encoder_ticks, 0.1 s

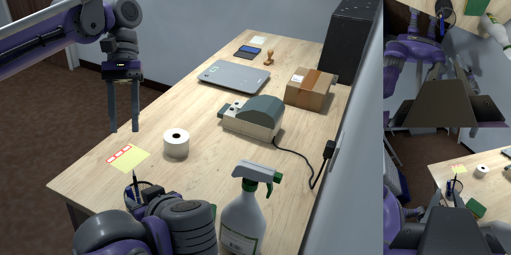R joints 33 -34 96 60 89 -97, 265 -126 201, 42 72 -56, 86 -50 0, 30. L joints -15 14 71 28 107 47, 346 -36 295, -52 -35 -78, 50 -87 6, 34. Torso joints 281. Camera -60 -419 692, 71 39 -59, 49 -87 2
2423,1657,3143,2735,3057,939,30,1872,2209,2855,2365,3267,2580,34,281

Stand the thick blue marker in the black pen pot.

done
